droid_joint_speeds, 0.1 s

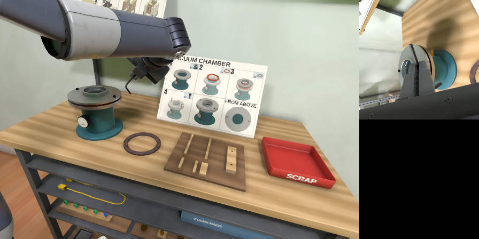R joints 37 16 78 56 76 -32, 529 -127 238, 64 52 -56, 3 -75 -66, 4. Torso joints 326. Base. Camera -45 -267 405, 88 -2 -48, 2 -100 8

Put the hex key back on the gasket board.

[0.27, -0.42, 0.45, -0.35, -0.40, -1.49, 1.00, 0.000, 0.000, 0.000, 0.00]
